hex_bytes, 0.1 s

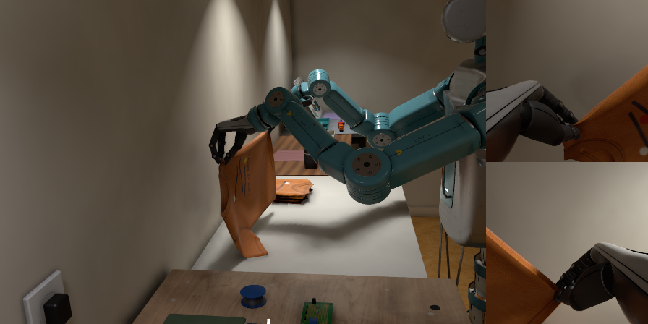R 55 315 1626, -37 92 14, -86 -40 31, 0, tips 15 37 125, 21 50 125, 4 50 125. L -74 316 1268, -37 92 14, 87 39 -31, 0, tips 16 -38 125, 22 -53 126, 2 -50 125. Base. Camera 609, -2 25 97, 100 7 0

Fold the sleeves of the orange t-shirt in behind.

7ED84A79D7C37F8814FFF80080080080080080080080080081C7877B883981482BFFF800800800800800800800800800800800800
